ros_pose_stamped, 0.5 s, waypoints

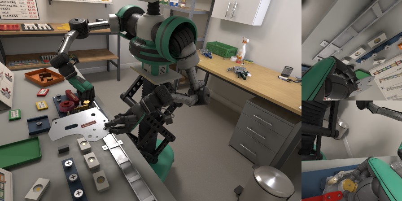R 399 22 38, 1 1 -100, -69 72 0, 14, tips 15 26 124, 15 65 125, 7 45 64, -10 43 56, -22 42 51. L 431 349 127, 98 -16 9, -6 19 98, 0, tips 15 -42 124, 23 -53 124, 6 -53 125, -10 -43 56, -22 -42 51. Base. Camera 632 815 537, -54 -67 -51, -81 58 10
right_pose: {position: {x: 0.3987, y: 0.0223, z: 0.0375}, orientation: {x: -0.373, y: 0.928, z: 0.004, w: 0.008}}
right_gripper: {position: 0.0139}
right_thumb: {thumb_x: 0.0150, thumb_y: 0.0259, thumb_z: 0.1243}
right_index: {index_x: 0.0152, index_y: 0.0652, index_z: 0.1254}
right_middle: {middle_x: 0.0068, middle_y: 0.0445, middle_z: 0.0636}
right_ring: {ring_x: -0.0100, ring_y: 0.0429, ring_z: 0.0564}
right_little: {little_x: -0.0217, little_y: 0.0417, little_z: 0.0512}
left_pose: {position: {x: 0.4307, y: 0.3493, z: 0.1268}, orientation: {x: 0.474, y: 0.481, z: 0.428, w: 0.601}}
left_gripper: {position: 0.0000}
left_thumb: {thumb_x: 0.0148, thumb_y: -0.0418, thumb_z: 0.1241}
left_index: {index_x: 0.0234, index_y: -0.0527, index_z: 0.1244}
left_middle: {middle_x: 0.0055, middle_y: -0.0531, middle_z: 0.1251}
left_ring: {ring_x: -0.0098, ring_y: -0.0433, ring_z: 0.0557}
left_little: {little_x: -0.0220, little_y: -0.0418, little_z: 0.0508}
base: {forward: 0.0000, left: 0.0000, turn_left: 0.000}

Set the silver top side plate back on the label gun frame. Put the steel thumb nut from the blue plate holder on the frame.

right_pose: {position: {x: 0.3982, y: 0.0227, z: 0.0431}, orientation: {x: -0.373, y: 0.928, z: 0.004, w: 0.008}}
right_gripper: {position: 0.0212}
right_thumb: {thumb_x: 0.0148, thumb_y: 0.0206, thumb_z: 0.1243}
right_index: {index_x: 0.0151, index_y: 0.0703, index_z: 0.1256}
right_middle: {middle_x: 0.0068, middle_y: 0.0445, middle_z: 0.0646}
right_ring: {ring_x: -0.0100, ring_y: 0.0429, ring_z: 0.0573}
right_little: {little_x: -0.0218, little_y: 0.0409, little_z: 0.0521}
left_pose: {position: {x: 0.4359, y: 0.3255, z: 0.1222}, orientation: {x: 0.508, y: 0.435, z: 0.381, w: 0.638}}
left_thumb: {thumb_x: 0.0248, thumb_y: -0.0856, thumb_z: 0.0951}
left_index: {index_x: 0.0188, index_y: -0.0334, index_z: 0.1143}
left_middle: {middle_x: 0.0047, middle_y: -0.0321, middle_z: 0.1121}
left_ring: {ring_x: -0.0099, ring_y: -0.0435, ring_z: 0.0556}
left_little: {little_x: -0.0217, little_y: -0.0419, little_z: 0.0508}
